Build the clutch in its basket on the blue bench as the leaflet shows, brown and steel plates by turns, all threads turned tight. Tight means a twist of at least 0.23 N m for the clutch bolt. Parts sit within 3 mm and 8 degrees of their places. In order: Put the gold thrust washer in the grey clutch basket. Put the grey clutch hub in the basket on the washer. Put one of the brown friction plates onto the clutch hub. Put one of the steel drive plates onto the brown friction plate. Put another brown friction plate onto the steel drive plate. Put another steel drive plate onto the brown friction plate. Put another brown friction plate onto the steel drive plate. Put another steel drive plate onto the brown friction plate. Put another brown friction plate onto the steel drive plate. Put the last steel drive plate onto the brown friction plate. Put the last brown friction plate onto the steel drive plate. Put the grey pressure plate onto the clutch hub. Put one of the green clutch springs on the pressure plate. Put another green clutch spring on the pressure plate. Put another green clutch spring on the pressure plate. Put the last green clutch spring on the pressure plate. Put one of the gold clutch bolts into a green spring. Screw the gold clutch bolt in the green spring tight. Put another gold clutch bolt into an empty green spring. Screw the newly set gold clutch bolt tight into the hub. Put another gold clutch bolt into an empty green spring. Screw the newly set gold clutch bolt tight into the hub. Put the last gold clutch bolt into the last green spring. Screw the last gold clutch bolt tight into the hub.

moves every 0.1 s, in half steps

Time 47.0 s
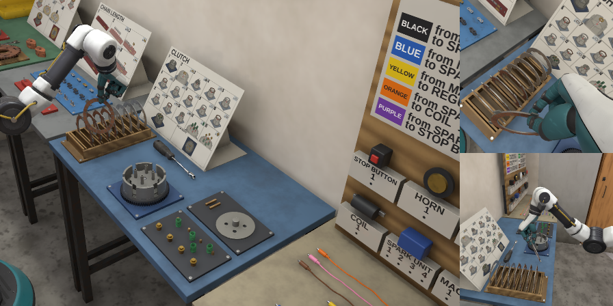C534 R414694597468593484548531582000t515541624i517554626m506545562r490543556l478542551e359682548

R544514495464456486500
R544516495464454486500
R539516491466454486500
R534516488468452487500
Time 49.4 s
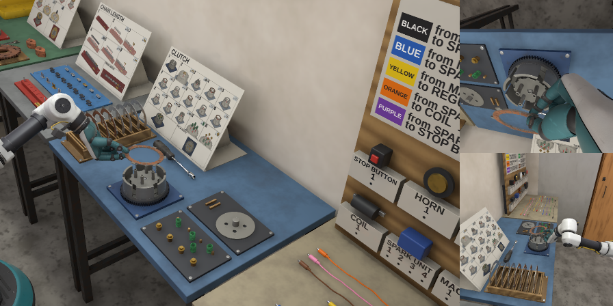C534 R437711549599511500489599499000t516540624i517553625m506545562r490543556l478542551e335703509

R492538479496484491500
R497540493
R497530501
R499512502
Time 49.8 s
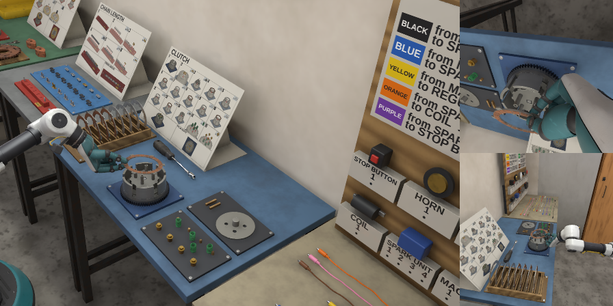C534 R436718547600509504491600498000t516540624i517553625m506545562r490543556l478542551e331703502

hold
hold
hold
R501508503507502504500
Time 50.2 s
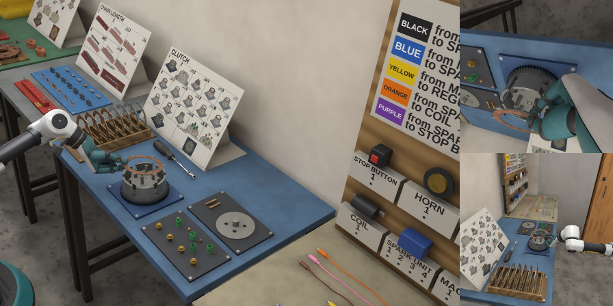C534 R436718547600509504491600498000t516540624i517553625m506545562r490543556l478542551e330703502

R501520506513504506500
R502526504513506506500
R501526503511504505500
R498520503508502503500
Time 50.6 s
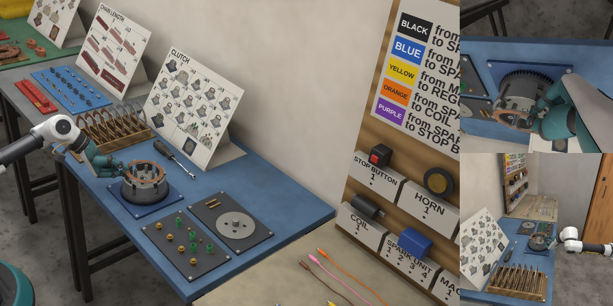C534 R437724547599513502487599508000t516540624i517553625m506545562r490543556l478542551e331703502

R497516501
R499514502
R499514502
R498514503
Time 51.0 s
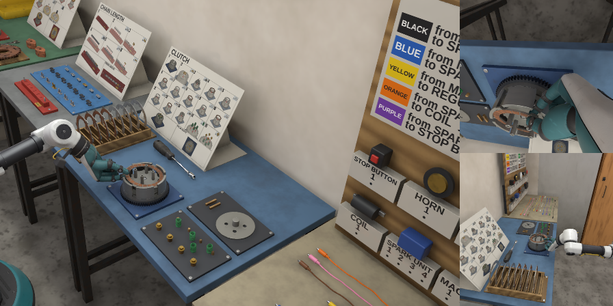C534 R437728547599513502487599508000t516540624i517553625m506545562r490543556l478542551e329704503

R499512502t502508498i501493498
R499512502
R499508502t502507498i500494498
R499504502t502506498i500496498m500500502r500499501l500500501
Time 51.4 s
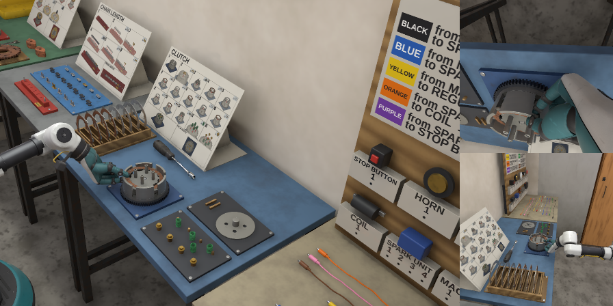C534 R437730547599513502487599508000t516539625i517553625m506545562r490543556l478542551e328705504

Rt501505498i500497499m500499503r500499502l501499502
Rt502506498r500499503
Rt502508498i501496499
Rt501506498r499500500
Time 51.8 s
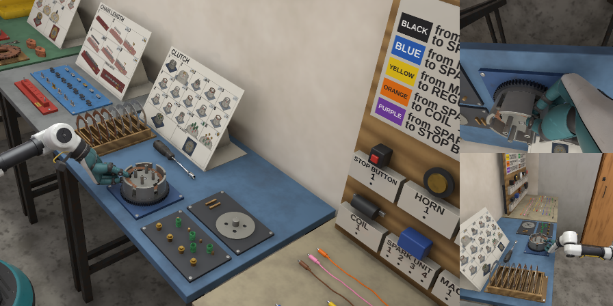C534 R437731547599513502487599508000t516539625i517553625m506544565r490542559l479541553e328705504

Rt500502499i500499499r500500499
R501496503t500499500i500501500l500500499
R501494503t500498500i499502500
R498494503m500500499
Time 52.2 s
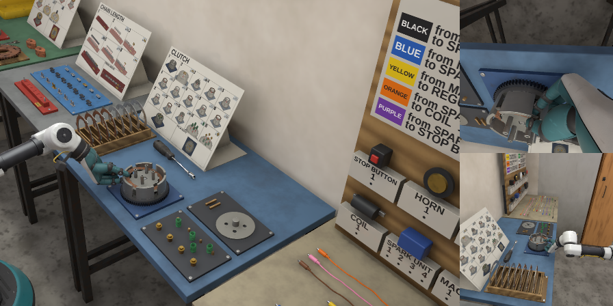C534 R437730547599513502487599508000t515537625i517554625m506544565r490542558l478541552e328705504

R490494501
R478496500i500501500
R471496498
R469494497t500497500i499505500
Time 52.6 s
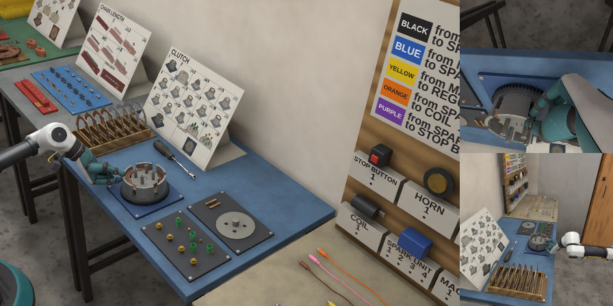C534 R432730547599513502487599508000t515537624i516555625m506544565r490542558l478541552e326705502

R474480496i499505500
R482462498m500500502r500500501l500500502
R494442510501502503500m500499505r500498503l500500503
R500428526500506507500m500500504r500497504l500499503
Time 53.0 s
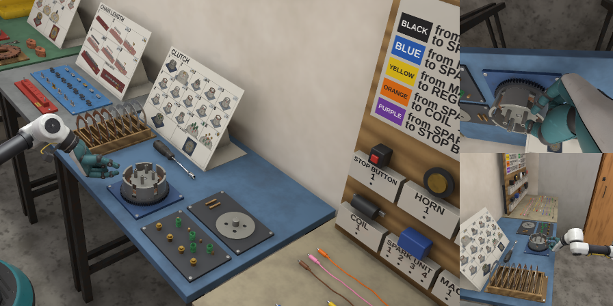C534 R430721547599514501486599509003t515534624i516559625m506543568r490540560l478540554e326703498

R508430558503516518500m500500502r500499505l501498503
R511444587507524526500m500500502r500500504l501499503
R510454608518532528500m500500502r500501504l501499503
R506462610526540526500m500500502r500500502l500500502
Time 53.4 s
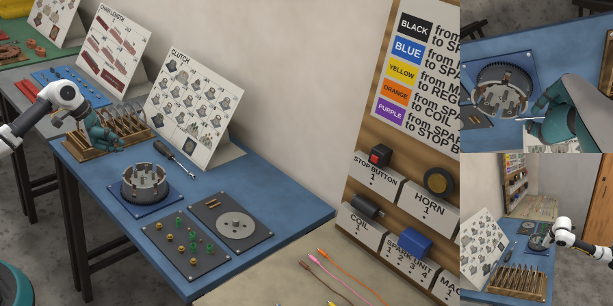C534 R431712564593532485471593522003t515534624i516560625m506543570r490540565l479539558e335705526

R504468602534548521500m500500502l500500502
R500472593539552517500m500500502r500500501
R497476583540554511500m500500502
R494478577539556506500m500500502
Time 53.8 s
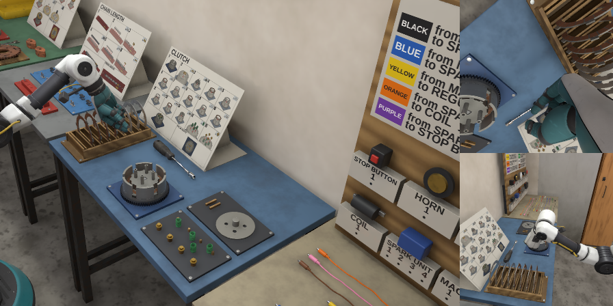C534 R431707583579550463476579556003t515534624i516560625m506543573r490540566l479539560e341697552

R492480576537558505500
R492480573536558504500
R490482567536558504500
R486484562536558504500
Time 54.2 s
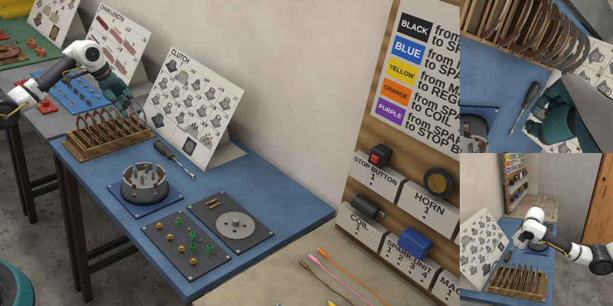C534 R429705597557564448504561579003t515534624i516560625m506543574r490540566l479539560e343689566

R487482558535558505500
R485482557536558506500
R484484551540558509500
R482486548540554511500
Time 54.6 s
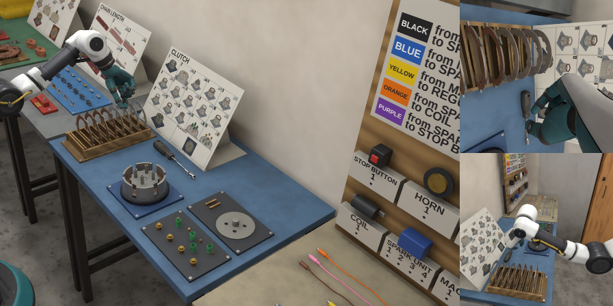C534 R425703609530581449536540584003t515534624i516560625m506543574r490540566l479539560e344683573

R481484545544552513500
R479486544545550515500
R477488540549546517500
R475488536553540517500
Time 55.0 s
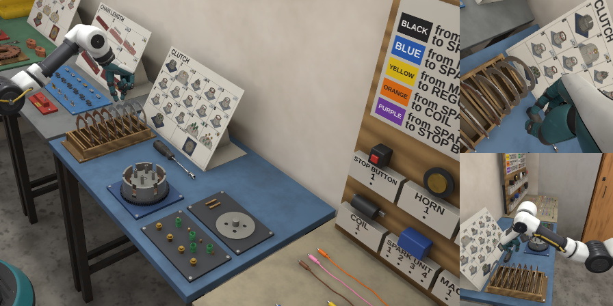C534 R420701619505596473561518577003t515534624i516560625m506543574r490540566l479539560e344682574

R473490531554536515500
R474496526551532516500
R480514520541524514500
R487534513528516508500
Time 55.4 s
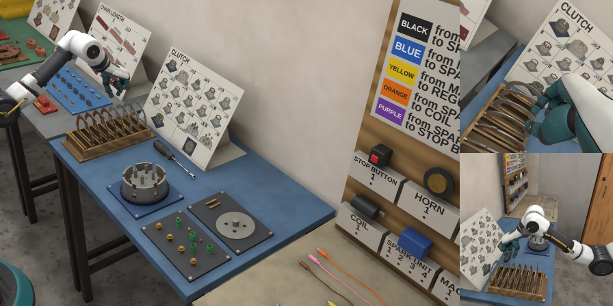C534 R416703625493600506575502566003t515534624i516560625m506543574r490540566l479539560e342689567

R494544506
R497538501504502500500
R498520499
hold
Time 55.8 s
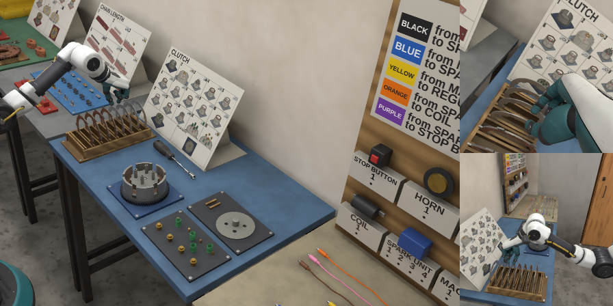C534 R415710626492599510577500564003t515534624i516560625m506543574r490540566l479539560e340693564

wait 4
R496496500
hold
hold
hold
R496504500500502500500
R494514501
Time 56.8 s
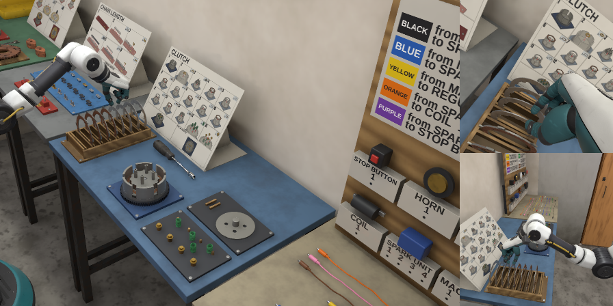C534 R415710625492599510577500564003t515534624i516560625m506543574r490540566l479539560e340693564

R494522501
R496522502
R496520502
R496516502
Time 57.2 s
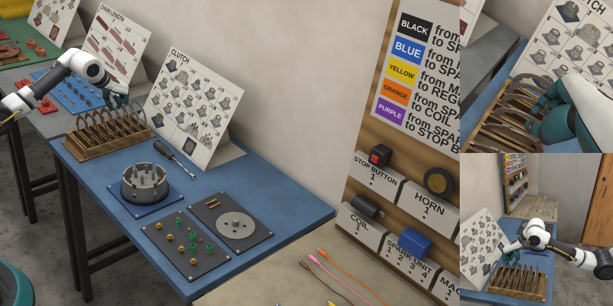C534 R415716626492599510577500564003t515534624i516560625m506543574r490540566l479539560e338694563

hold
R496500500
hold
Rt500505500i501496500
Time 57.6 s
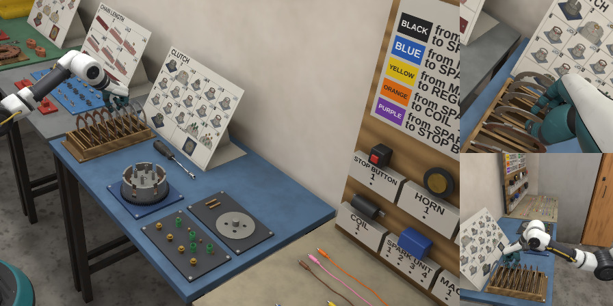C534 R415717626492599510577500564003t515534624i516560625m506543574r490540566l479539560e338695563

hold
Rt500505500i501496500
Rt500505500i500496500
Rt500505500i500496500
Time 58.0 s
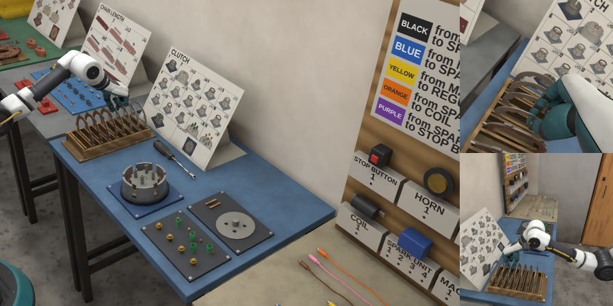C534 R415717626492599510577500564000t515539625i517555626m506543574r490540566l479539560e338695563

Rt500503500i500496500
Rt500505498i501495498r500500499l500500499
Rt501510496i502491496m500500497r500500497l500500498
Rt501513494i502488494l501500497
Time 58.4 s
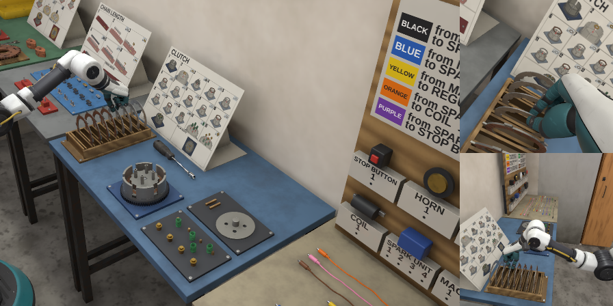C534 R415717626492599510577500564000t515541624i517553626m506543573r490540565l479539559e338695563

Rt501512495m500500497r500500497
Rt501512495i502487495m500500497r500500497l501501497
Rm500500497r500500497
Rm500500497r500500497l500500498
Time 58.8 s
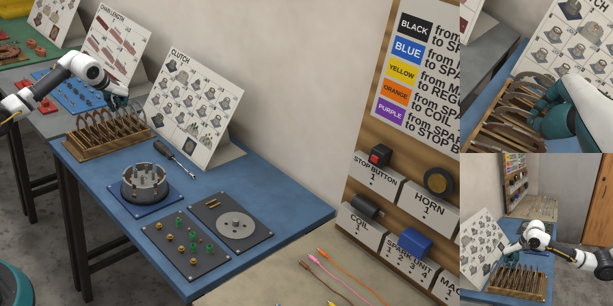C534 R415717626492599510577500564000t515542624i516553625m507543568r491540561l479540555e338695563

Rt501512496m500500497r500500497l500500498
hold
R497486501m500500497r500501498l500501498
R497472501
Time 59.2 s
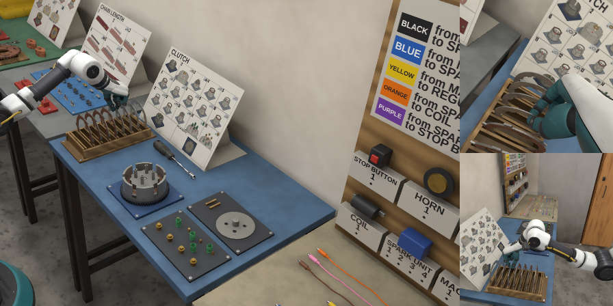C534 R415716626492599510577500564000t515541624i516553625m507544565r491540558l479540553e338695563

R497454501
R497442501m500501498r499501499l500501499
R498436499
R498434499
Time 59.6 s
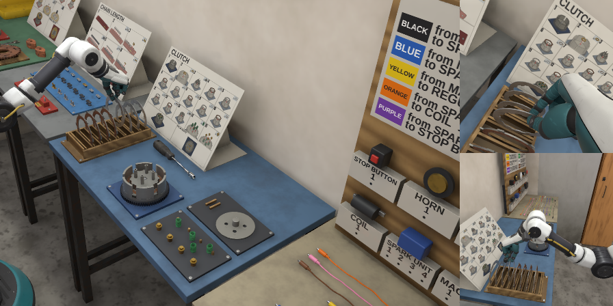C534 R415705626492599510577500564000t515542624i516553625m507545563r490541557l478541552e340692565

R498426499497500501500r500501499l500501499
R498410499497498501500
R507418493491490504500
R519452477477480507500
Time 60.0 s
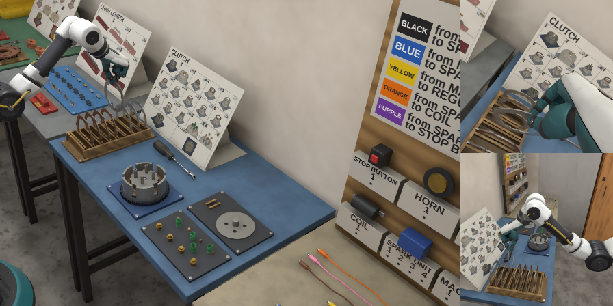C534 R416689624490599504574505567000t515542624i516553625m507545563r490542556l478542551e346684569

R531486465467470507500
R536508459462464507500
R534518458462460507500
R527518458463458505500
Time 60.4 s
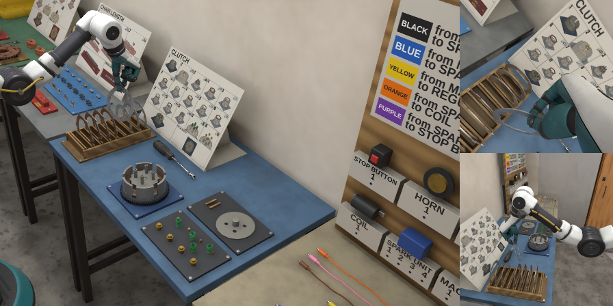C534 R424692615488596474553528580000t515542624i516553625m507545563r490542556l478542551e355672571

R521516459466458505500
R521516456466456505500
R519516455469454504500
R516516456470454502500
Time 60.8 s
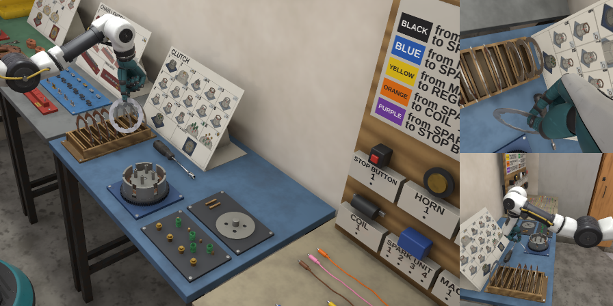C534 R429696605497587450524549584000t515542624i516553625m507545563r490542556l478542551e359662573

R513516454471454501500
R510514454471452501500
R507514452472452499500
R506514454472452496500
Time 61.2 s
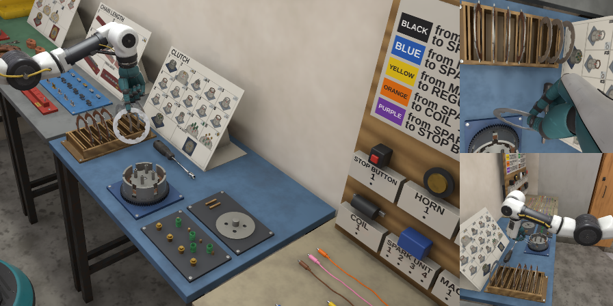C534 R433699594517574435496566575000t515542624i516553625m507545563r490542556l478542551e360660573

R503514450472452496500
R501512451473452494500
R501512446474452493500
R501512446474452493500
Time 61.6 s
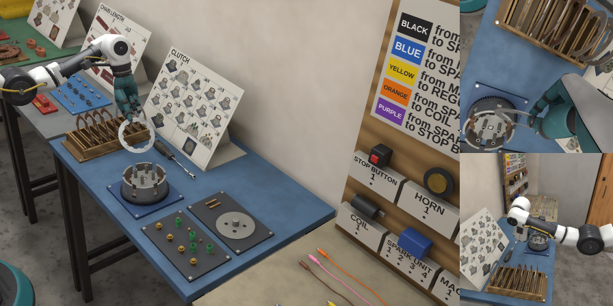C534 R435702583544560433476579556000t515541624i516553625m507545563r490542556l478542551e357671570

R499512445475452491500
R496514443475452487500
R494512442476452485500
R495512440477450483500
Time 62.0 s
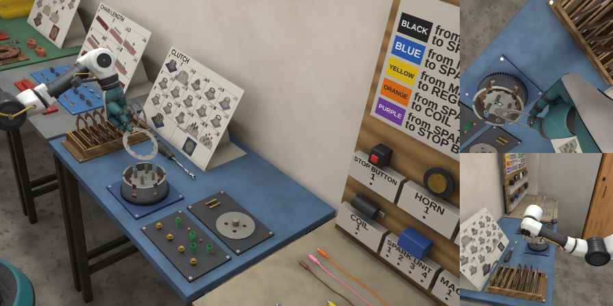C534 R436705571571544445469590531000t515541624i516553625m507545563r490542556l478542551e350686560

R496510438480450483500
R495512437481452481500
R494510435485452479500
R492510434489452476500t503513495i502488495r500501500
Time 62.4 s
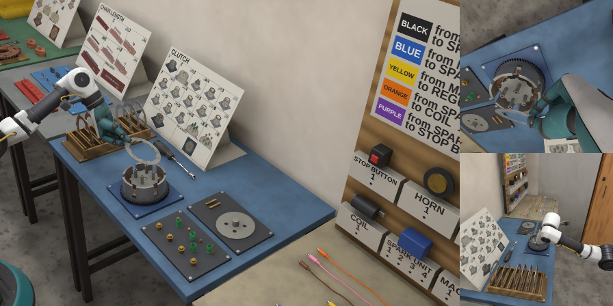C534 R437707559592527470475596510000t515541624i516553625m507545563r490542556l478542551e342700541

R492508434492452476500
R493510436492452476500
R494516446494458480500
R494530465497470486500
